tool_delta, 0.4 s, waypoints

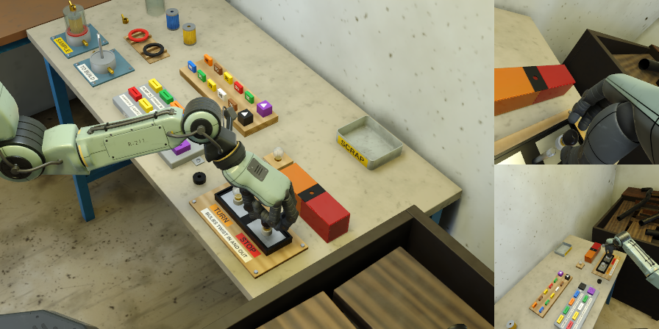R 37 1111 979, 0 100 0, 92 -1 -39, 36, tips 20 29 149, 31 84 150, 8 84 150, -13 48 80. Base. Camera 1182, 0 70 71, 100 0 0

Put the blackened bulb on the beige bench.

R500500509500500500484t500509500i499491501m500490500r500500500 B500500500
